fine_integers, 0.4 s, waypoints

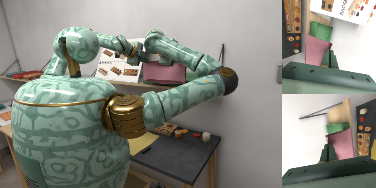R 502 -166 500, 89 -1 -46, -46 1 -89, 2. L 499 21 499, 89 1 -46, 46 -1 89, 2. Base. Camera -304 -580 613, 74 61 -28, 61 -79 -9
50206,-16634,50014,-15407,15682,-9428,216,49895,2127,49878,15570,15521,9565,219,0,0,0

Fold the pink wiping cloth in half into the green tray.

53695,-16282,53091,-15360,15632,-9454,0,53438,2650,52987,15469,15434,9647,128,6,3,0
